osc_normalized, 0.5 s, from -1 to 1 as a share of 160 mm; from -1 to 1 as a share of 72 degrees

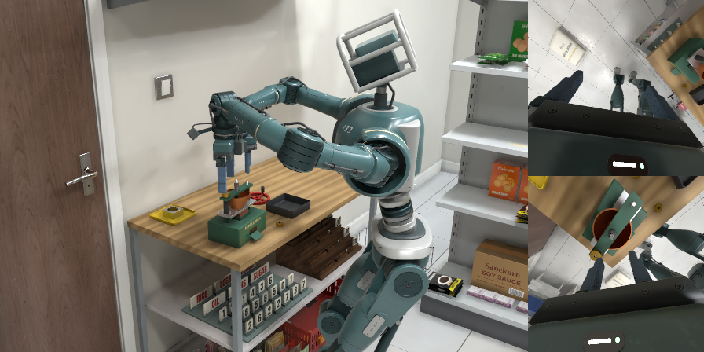R 464 -115 251, -1 0 -100, -89 -45 1, 44. L 442 238 354, 0 0 -100, 0 -100 0, 110. Base. Camera 181 1635 904, 11 -93 -35, -99 -11 0

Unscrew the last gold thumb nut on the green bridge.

[0.220, 0.198, -0.151, 0.001, -0.002, -0.404, 0.19, 0.000, 0.000, 0.000, 0.000, 0.000, 0.000, -1.00, 0.000, 0.000, 0.000]
